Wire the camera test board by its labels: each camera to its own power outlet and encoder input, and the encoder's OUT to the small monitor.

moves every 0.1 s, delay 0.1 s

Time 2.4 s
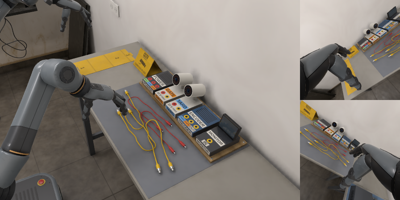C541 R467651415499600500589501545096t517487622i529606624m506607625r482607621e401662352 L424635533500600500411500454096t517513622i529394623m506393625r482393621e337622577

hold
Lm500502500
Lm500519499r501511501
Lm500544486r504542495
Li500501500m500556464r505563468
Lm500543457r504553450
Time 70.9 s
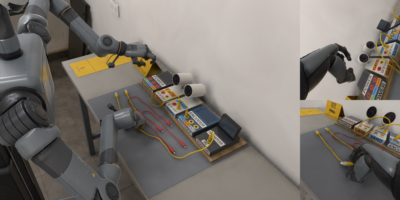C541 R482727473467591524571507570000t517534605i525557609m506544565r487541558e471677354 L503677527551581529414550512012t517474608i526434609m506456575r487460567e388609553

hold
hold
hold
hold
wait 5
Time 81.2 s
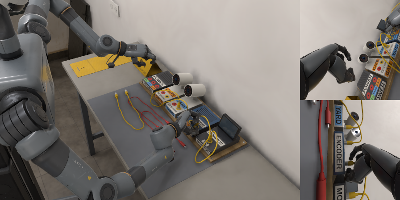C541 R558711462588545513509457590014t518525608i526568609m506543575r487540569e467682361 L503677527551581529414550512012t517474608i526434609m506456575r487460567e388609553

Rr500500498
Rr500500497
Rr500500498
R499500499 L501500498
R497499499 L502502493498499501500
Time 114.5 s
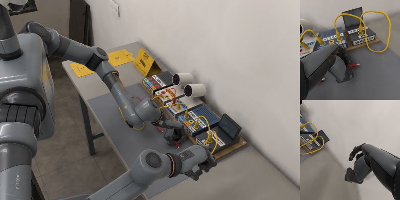C541 R548674378559581502568450554013t517526608i526566609m506544575r487540567e438638304 L535727448517591463418493443000t516466607i525446608m506456569r487460561e444666516

L500499500m500500497r500499497
L500496500
L501489500t503487494i499512492m500500497
L500482501t503492496i500508495r500499498
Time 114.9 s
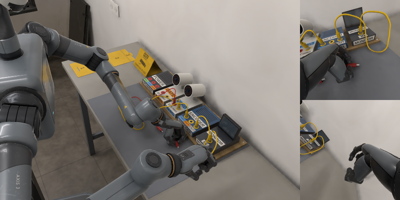C541 R548674378559581502568450554013t517526608i526566609m506544575r487540567e438638304 L535727448517591463418493443000t516466607i525446609m506456566r487459558e445666517

L498475504502501500500t503494497i500507496m500499498e503488510
L497473509504502499500r500499499e503484514
L495474519509504498500r500499500
L491478529514507498500
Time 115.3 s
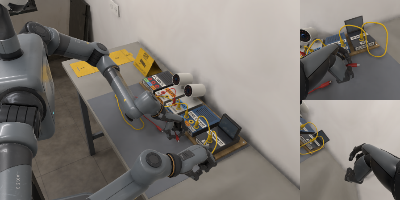C541 R548674378559581502568450554013t517526608i526566609m506544575r487540567e438638304 L534717450518592465417495444000t516467607i525446609m506455563r487458556e445662521

L488483540518509497500t502492497
L485489549522511496500t502490496i499508495e485477531
L483491553524512495500t502489495i499510494e482475531
L483491554525512495500t503487494i499511493e479475530
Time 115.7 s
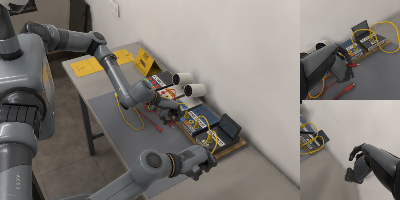C541 R548674378559581502568450554013t517526608i526566609m506544575r487540567e438638304 L529710467519597488411512456000t516467607i525446609m506455563r486457556e441653532

L484492553525511496500t504486494i499512492e477477527
L484493553525511496500t504485493i499514491e475477525
L483493552525512495500e472477523
L483493553525512495500t504487494i499513492e470477521
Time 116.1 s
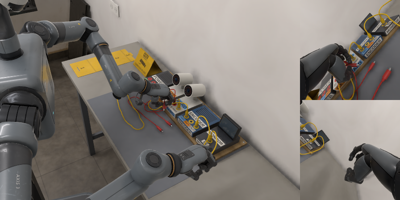C541 R548674378559581502568450554013t517526608i526566609m506544575r487540567e438638304 L521706491525594521407530480000t516466607i525446609m506455563r486457556e431643543

L483492554525511496500t504488495i499511493e468477519
L483492553524511496500t504489495i499510493e466479516
L484493552524511495500t503494497i499506496e466480513
L485495552523511495500t503493497i499507496e469478510
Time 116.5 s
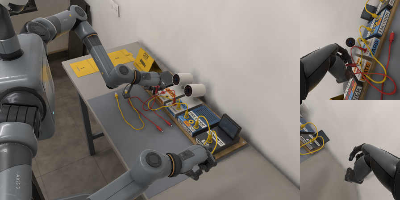C541 R548674378559581502568450554013t517526608i526566609m506544575r487540567e438638304 L514702514537580548408537509000t516466607i525447609m506455563r486457556e417633551

L490496548519509497500
L495498543514507498500t503493497
L501501536509504498500
L505503528505502499500
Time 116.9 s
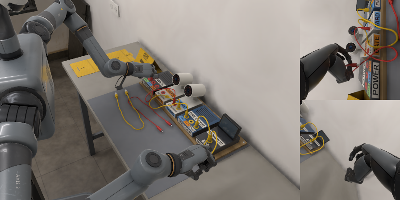C541 R548674378559581502568450554013t517526608i526566609m506544575r487540567e438638304 L509699533547563562412536530000t516467607i525446609m506455563r486457556e405626554

L505503517
L504502510
L502500505
hold
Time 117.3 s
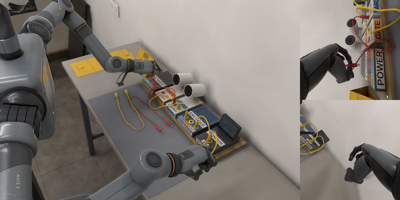C541 R548674378559581502568450554013t517526608i526566609m506544575r487540567e438638304 L511700544549558565413535535000t516467608i525446609m506455563r486457556e404625555

hold
L501500500
hold
hold
